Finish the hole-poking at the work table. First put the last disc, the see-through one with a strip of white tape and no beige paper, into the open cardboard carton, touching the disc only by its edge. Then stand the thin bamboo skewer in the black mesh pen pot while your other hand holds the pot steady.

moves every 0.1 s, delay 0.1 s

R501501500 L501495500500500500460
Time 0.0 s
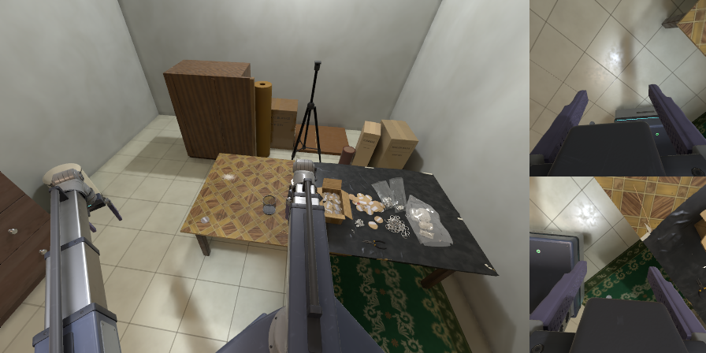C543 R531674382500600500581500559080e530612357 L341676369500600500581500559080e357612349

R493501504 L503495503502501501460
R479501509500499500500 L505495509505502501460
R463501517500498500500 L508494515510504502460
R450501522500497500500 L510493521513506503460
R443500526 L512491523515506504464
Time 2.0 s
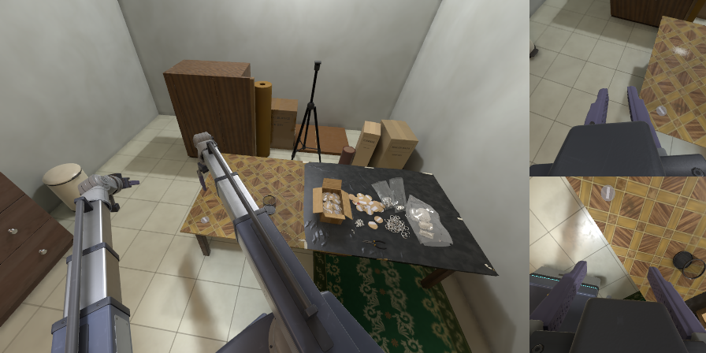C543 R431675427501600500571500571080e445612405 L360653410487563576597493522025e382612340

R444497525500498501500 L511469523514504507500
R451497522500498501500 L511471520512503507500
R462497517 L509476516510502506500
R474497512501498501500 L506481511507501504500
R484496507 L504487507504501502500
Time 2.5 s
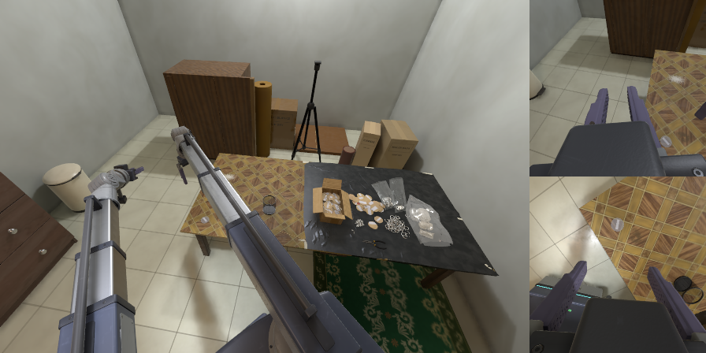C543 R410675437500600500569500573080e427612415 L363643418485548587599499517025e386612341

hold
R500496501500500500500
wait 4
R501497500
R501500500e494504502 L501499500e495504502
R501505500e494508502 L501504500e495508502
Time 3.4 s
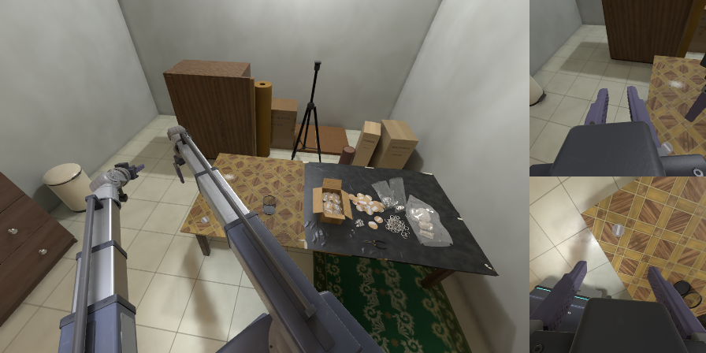C543 R407675438500600500568500573080e423612416 L364641419486545588599500516025e387612342

R501510500e494513502 L501509500e495513502
R501514500e494517502 L501513500e495517501
R501517500e494521502 L502516500e495521501
R501521500e494523502 L502520500e495523502
R501525500e494525502 L502524500e495525503
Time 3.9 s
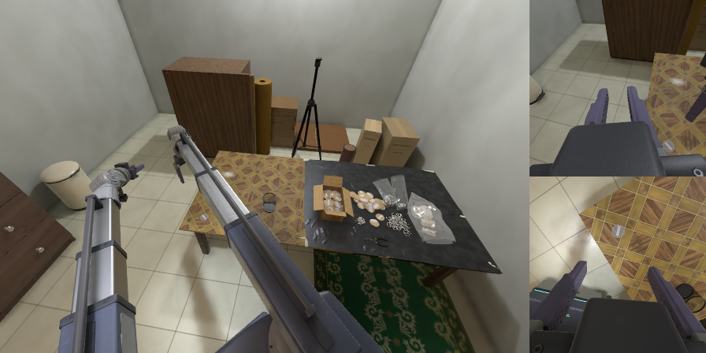C543 R407675438500600500568500573080e423612416 L364641419486545588599500516025e386612342

R501528500e494525502 L501527500e495525504
R501528500e494525502 L501526500e495525503
R501528500e494525502 L501525500e495525502
R501528500e495525502 L501524499502500501500e495525502
R501528499e495525502 L501523499e495525502
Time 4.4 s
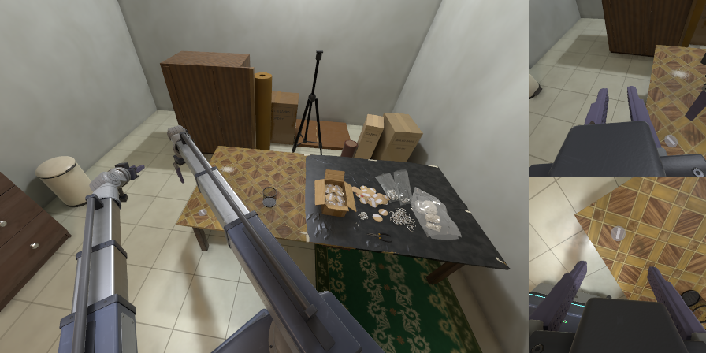C543 R407675438500600500568500573080e423612417 L364642419486547587599500516025e386612342

R501529499e495525502 L501525500e495525502
R501529500e495525502 L501525500e495525503
R501529500e494525502 L501525500e495525503
R501529500e495525502 L502524500e495525502
R501529500e495525502 L502524500e495525502
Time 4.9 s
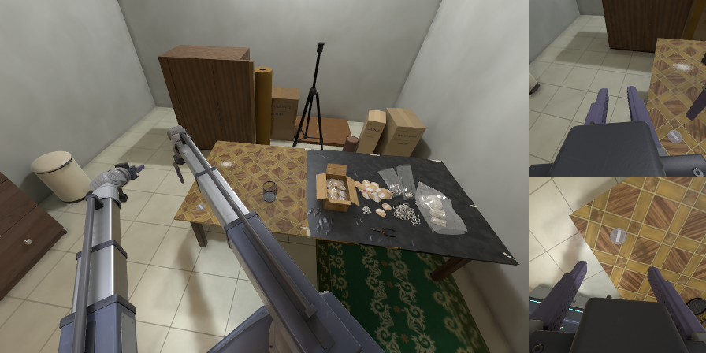C543 R407675438500600500568500573080e423611416 L364642419486547587599500516025e386611342

R501529500e495525502 L501525500e495525502
R501528500e495525502 L501523500e495525502
R501528500e495525502 L501523500e495525502
R501528500e495525502 L501524500e495525502
R501528500e495525502 L501525500e495525502
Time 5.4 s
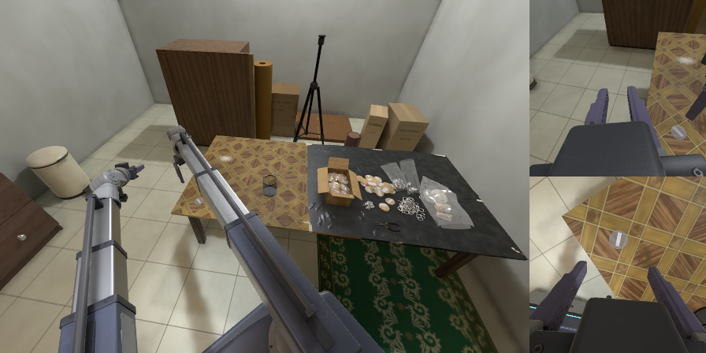C543 R407675438500600500568500573080e422611417 L364642419485546587599500516025e386611342

R500528500e495525502 L501524500e495525502
R500528500e495525502 L501523499e496525501
R501529500e495525502 L501525499e495525502
R501528500e496525501 L501525500e495525502
R501529500e496525501 L501525500e495525503
